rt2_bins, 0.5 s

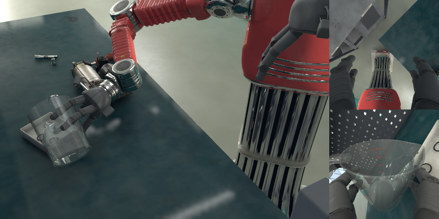R 512 -558 101, 87 -43 -26, -42 -32 -85, 113, tips 18 -62 147, 18 67 147, -18 61 147, -18 -60 147. L 506 -24 353, 0 0 -100, 0 -100 0, 126, tips 18 74 147, 18 -74 147, -18 -74 147, -18 74 147. Camera 1117 -102 685, -77 -23 -59, -29 96 0

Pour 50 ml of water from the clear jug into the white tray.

0 127 127 130 138 119 128 56 128 128 128 128 128 128 128 128 128 128 128 128 128 128 128 128 128 128 0 128 128 128 128 128 128 128 128 128 128 128 128
